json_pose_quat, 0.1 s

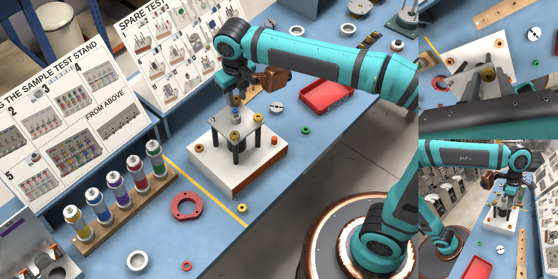R 580 8 209, 0 0 -100, -43 -90 0, 33. Camera 134 782 1216, 35 -49 -80, -86 -50 -7
{"arm": {"position": [0.580, 0.008, 0.209], "rotation": [0.001, -0.975, 0.222, 0.001], "gripper": 0.033}}

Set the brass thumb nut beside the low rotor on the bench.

{"arm": {"position": [0.579, 0.008, 0.209], "rotation": [0.001, -0.857, 0.515, 0.001]}}
